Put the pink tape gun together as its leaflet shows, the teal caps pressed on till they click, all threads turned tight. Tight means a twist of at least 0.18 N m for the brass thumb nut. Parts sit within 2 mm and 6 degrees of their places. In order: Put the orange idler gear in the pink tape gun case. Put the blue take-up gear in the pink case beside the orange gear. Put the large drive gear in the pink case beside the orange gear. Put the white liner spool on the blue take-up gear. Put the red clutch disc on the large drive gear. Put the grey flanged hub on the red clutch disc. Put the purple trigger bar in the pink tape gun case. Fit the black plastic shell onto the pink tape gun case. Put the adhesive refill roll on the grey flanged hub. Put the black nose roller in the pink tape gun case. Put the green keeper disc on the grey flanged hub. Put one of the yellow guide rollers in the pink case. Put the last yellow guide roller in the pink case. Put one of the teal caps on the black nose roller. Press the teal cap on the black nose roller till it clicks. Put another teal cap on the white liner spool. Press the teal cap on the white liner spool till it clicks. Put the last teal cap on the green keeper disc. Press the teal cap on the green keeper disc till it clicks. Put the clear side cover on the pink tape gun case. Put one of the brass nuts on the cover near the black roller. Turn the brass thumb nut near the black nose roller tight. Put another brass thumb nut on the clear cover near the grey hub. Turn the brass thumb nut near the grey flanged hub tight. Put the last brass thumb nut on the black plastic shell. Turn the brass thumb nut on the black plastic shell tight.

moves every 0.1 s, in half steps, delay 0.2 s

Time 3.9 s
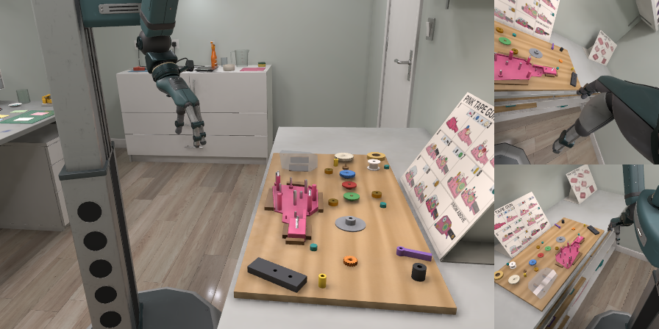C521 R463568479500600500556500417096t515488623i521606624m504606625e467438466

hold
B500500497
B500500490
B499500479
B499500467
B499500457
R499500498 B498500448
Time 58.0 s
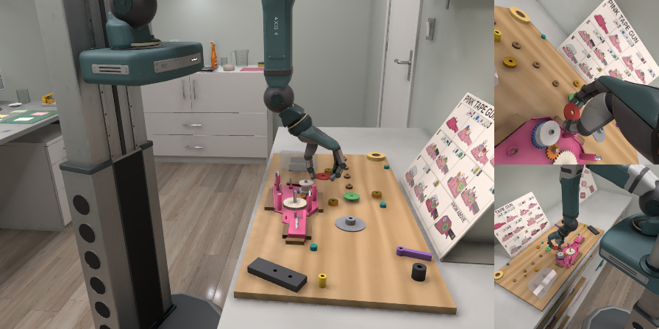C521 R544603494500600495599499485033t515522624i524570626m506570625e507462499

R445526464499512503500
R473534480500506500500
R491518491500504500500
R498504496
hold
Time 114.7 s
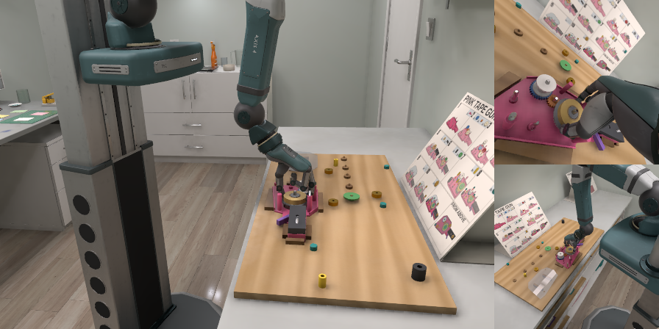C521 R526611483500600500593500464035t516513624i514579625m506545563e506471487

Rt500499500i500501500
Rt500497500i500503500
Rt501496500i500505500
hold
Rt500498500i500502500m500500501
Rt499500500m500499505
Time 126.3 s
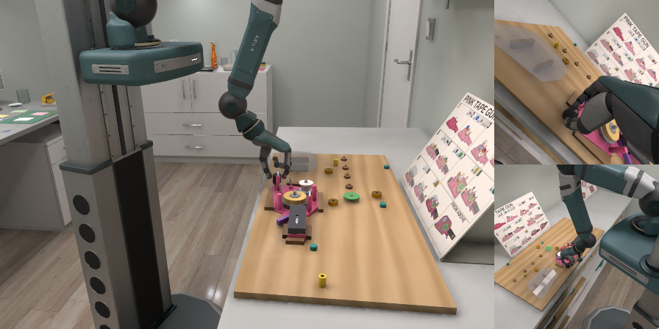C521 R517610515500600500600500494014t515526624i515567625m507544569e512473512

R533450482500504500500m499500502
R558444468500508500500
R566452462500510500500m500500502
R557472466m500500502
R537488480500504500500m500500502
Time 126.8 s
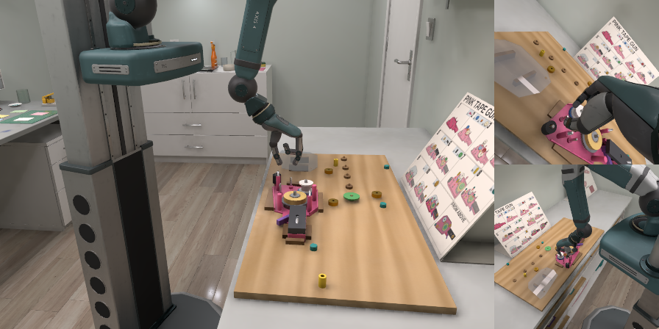C521 R526597511500600500599500490015t515526624i515568625m506544572e507459509

R517496490m500500502
hold
hold
hold
Rt500498501i500502501m500500501
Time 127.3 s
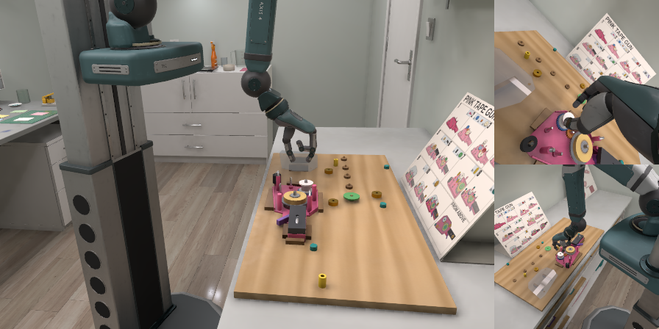C521 R532595507500600500599500487015t515526624i515568625m506543574e505454507

Rt499490502i500511502m499501509
Rt499478502i503522502m498514535
Rt500471500i507530499m499537547
Rt501472498i506523498m499558540
Rt501481496i506517496m502545518
Ri503508498m502527502
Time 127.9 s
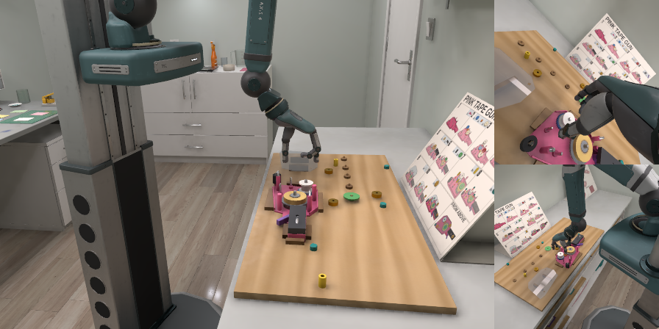C521 R532595507500600500599500487062t515502626i519594627m504564616e505454507

Rm502513499
Rt500499500
R505502497t500511501i500492500m500489500
R522508490500502500500t500516501i500488501m500488500
R541514478500504500500i500487500m500488500
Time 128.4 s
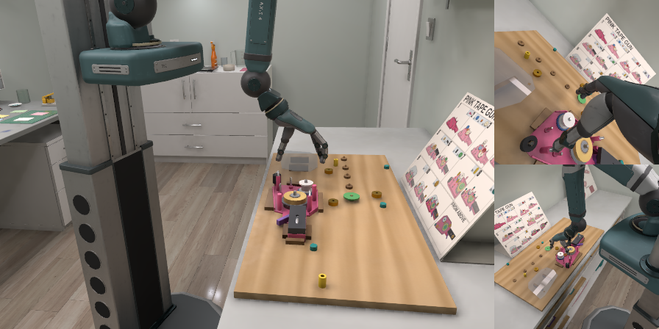C521 R532595507500600500599500487096t515489623i524605625m507605625e505454507

R558520468500506500500t500512500i500489500m500488500
R570524460500506500500t500512500i500489500m500488500
R577526457500506500500t500507500i500489500m500488500
R577526457500506500500t500505500i500495500m500495500
R577526457500506500500t500503500i500496500m500497500
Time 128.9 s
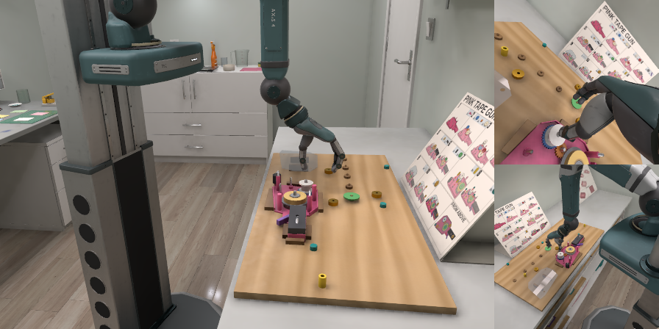C521 R546600500500600500599500483059t515510624i523585625m506584625e506459504

R568526461500506500500t500504500i500499500
R549528472t499500500
R527524483t500503500i500498500m500497500
R512514492t499500500m500499500
R503504496t500501500
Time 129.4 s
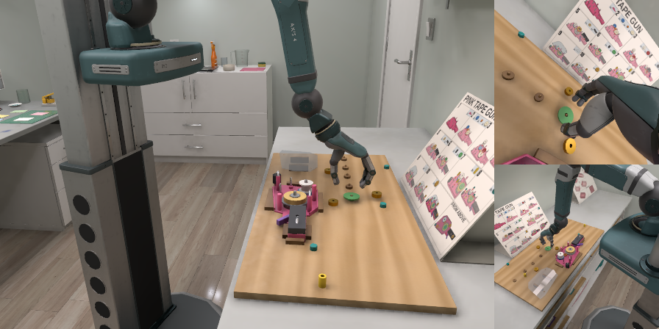C521 R563607491499600500598501479050t515514624i523580625m506579625e510469499

Rt500499500m500501500
Ri501500500
R500504500
R499514498
R501524497500502500500
R501526497
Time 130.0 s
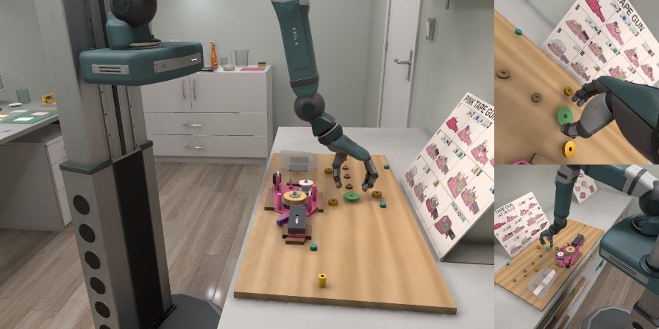C521 R564609490500600500598500478049t515515624i524578625m506579625e510472499

R499522498
R499518498
R500516500
hold
hold
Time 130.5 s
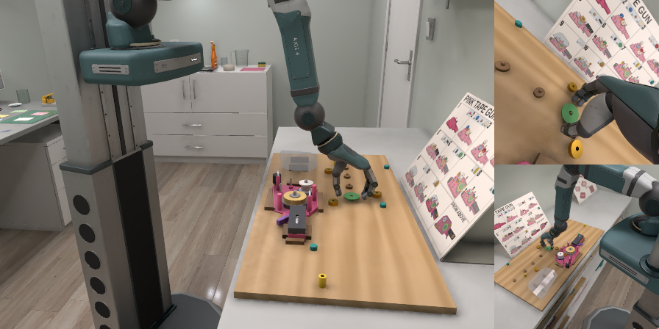C521 R564614490500600500597500478049t515514624i524578625m506579625e511477498

hold
Rt500505500i500495500m500495500
hold
Rt500505500i500495500m500495500
Rt500504500i500494500m500495500
Rt500504500i500494500m500495500
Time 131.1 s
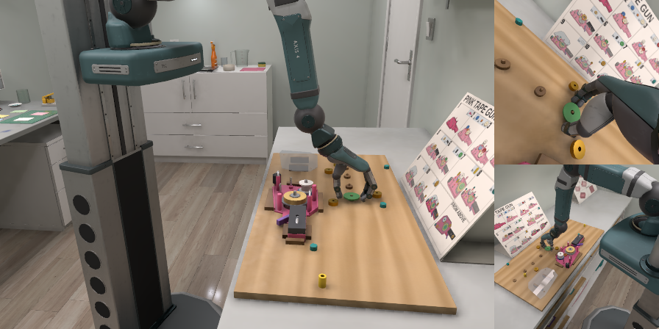C521 R564616490500600500598500478043t515517624i524575626m506575625e512478498

Rt500499500i500494500m500495500
Rt500503499i499499499m500499499
Rt501508499i499498499m500499499
R500496500t501512498i499498499m500498499
R500484500
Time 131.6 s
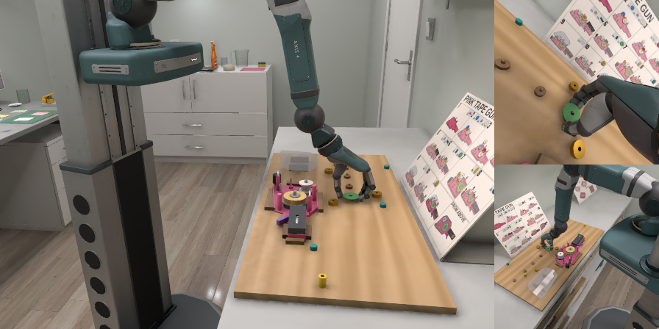C521 R564615490500600500598500478037t515518624i524570626m506570626e512478498

R495466498i499495500m500495499
R480448496500502500500i499494499
R462440494500504500500
R435448489500506500500
R415464485500508500500
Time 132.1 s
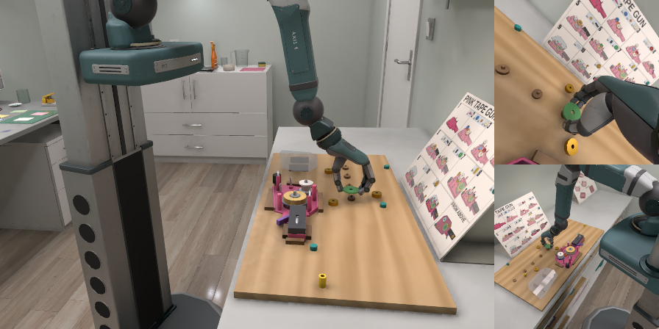C521 R562609489500600500597500477035t515521624i524571626m507571625e510472498

R403482482500510500500
R401492483500510500500
R401500483501512502500
R410508483501512502500
R436522486500508500500
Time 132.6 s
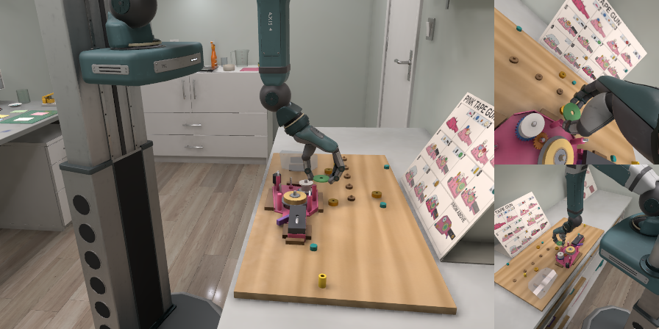C521 R541600486501600500595499470035t515520624i524570625m507571625e505460493

R463530491500504500500
R485520496
hold
R499500498500500500500
hold
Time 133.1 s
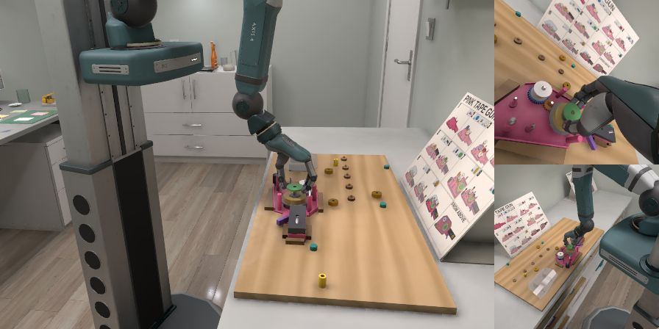C521 R526605483500600500593500464035t515520624i524570625m507571625e505464488

hold
R502502499
R503504496
R501508497
R500510500
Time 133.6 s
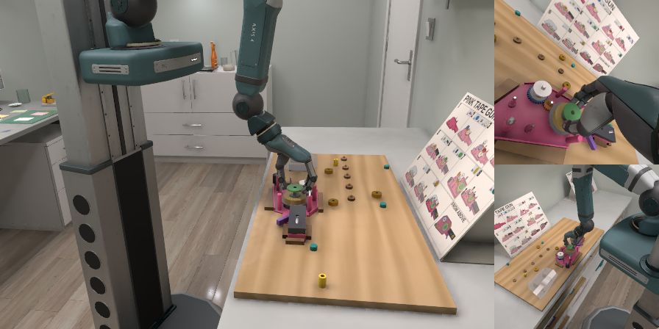C521 R526605483500600500593500464035t515520624i524570625m507571625e505465487

R500510500
R500508500
hold
R500502500
hold
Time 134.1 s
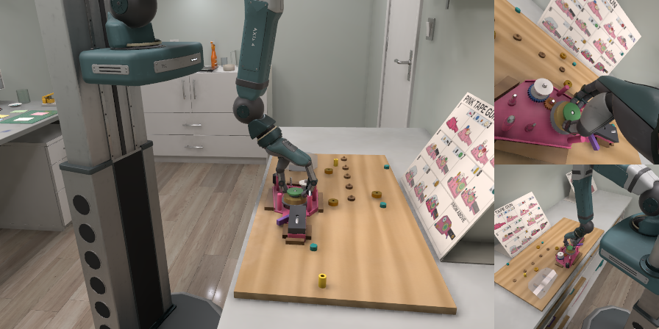C521 R526608483500600500593500464035t515520624i524570625m507571625e505467487

hold
Rt500506499i500497499m500497499
Rt500501500i500499500m500499500
Rt500498500i500502500m500502500
Rt500497500i500504500m500504500
Rt500497500
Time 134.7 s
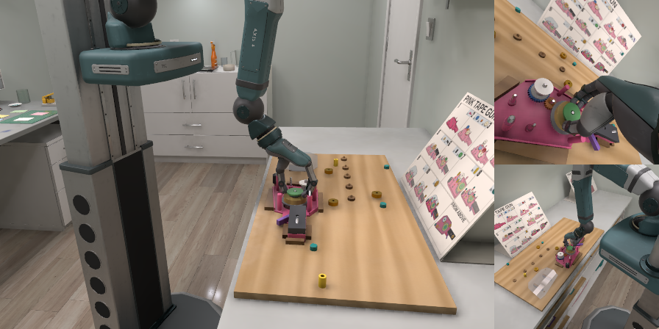C521 R526608483500600500593500464037t515519624i524571625m507571626e505467487

hold
Rt501500500i500503500m500502500
Rt500501500i500502500
R500494500
R501480502
R508466512500496500500
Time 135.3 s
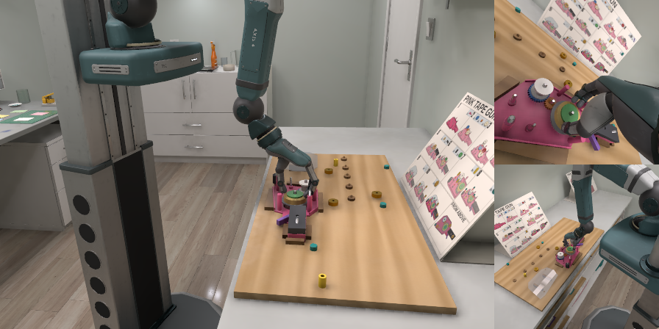C521 R526608483500600500593500464044t515517624i524576625m507576625e505467487

R523462538500488500500
R539468563500480500500
R549486581500476500500
R553500588501474502500
R554508590501474502500
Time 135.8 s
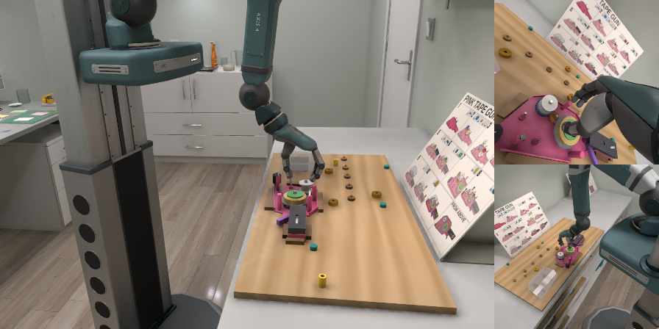C521 R532600492500600500596500473044t515517624i524576625m507576625e505460494

R555508591500476500500
R553508592502476499500
R553508592502478499500
R553510592502478499500
R553510592500480500500
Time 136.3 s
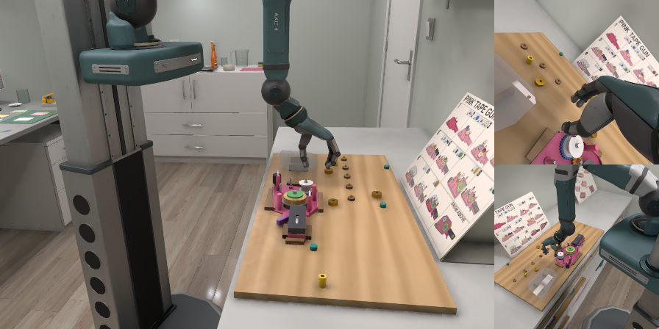C521 R546602515499600500600501496044t515517624i524576625m507576625e508461511

R552508590500480500500
R552508590502482499500
R552508590501482497500
R548510583500484500500
R536516562500488500500
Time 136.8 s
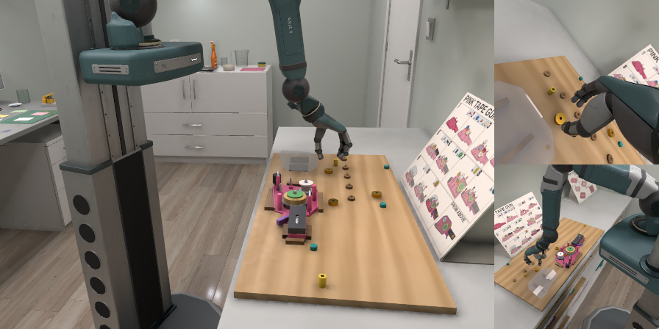C521 R560605539499600500599501514044t515517624i524576625m507576625e510466526

R522520541
R509514518502498499500
hold
hold
hold
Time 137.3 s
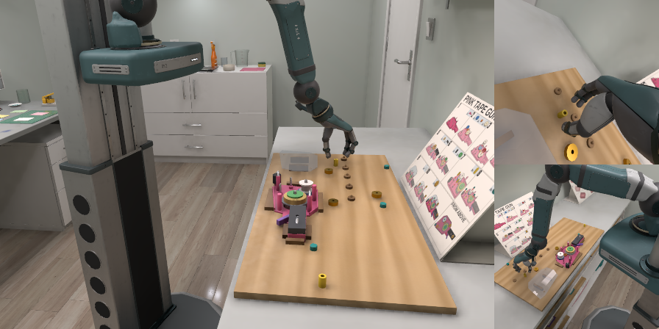C521 R567608550499600500598501521044t515517624i524576625m507576625e510472534

hold
R499512507500498500500t500508500i500492500m500491500
R497524512t500502500i500499500m500498500
R498530510500498500500t501506499i499497499m500497499
R499526503t500504500i500495500m500494500
Rt500503500i500495500m500495500
